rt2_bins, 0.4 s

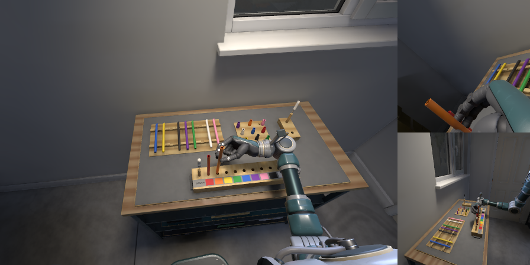R 419 -146 177, -44 89 -13, 90 44 0, 7, tips 15 36 124, 23 57 125, 7 58 124, -10 43 56, -22 42 51. Base. Head -10 52. Camera 126 -17 716, 60 -11 -79, -17 -98 0

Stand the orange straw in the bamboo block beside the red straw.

0 129 128 116 126 127 128 255 128 128 128 128 128 128 128 128 128 128 128 128 128 128 128 128 128 128 128 128
